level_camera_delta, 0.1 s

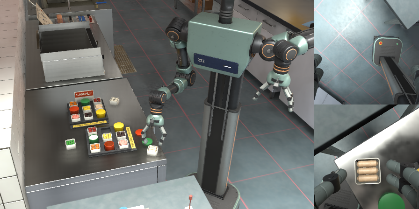R -1 1151 1414, -9 92 -38, -98 0 21, 59, tips 0 -38 146, 12 37 147, -12 37 146. L 496 784 1232, 0 100 0, -88 0 47, 126, tips 0 75 145, 12 -74 147, -12 -74 147. Base. Camera 1226, 1 55 84, 100 -2 0

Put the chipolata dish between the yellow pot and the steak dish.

R500500500500500500501t500500500i500500500m500500500 L500500500 B500500500
